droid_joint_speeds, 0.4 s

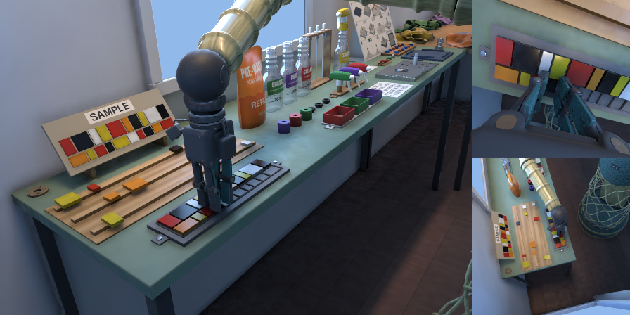R joints 102 33 68 106 95 73 -73, 706 -52 34, 0 0 -100, -60 -80 0, 22. Torso joints 579. Camera 607 585 414, 8 -90 -43, -100 -5 -7

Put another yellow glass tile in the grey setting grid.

[0.03, -0.05, 0.02, -0.13, 0.08, 0.03, 0.20, 0.58, 0.000]
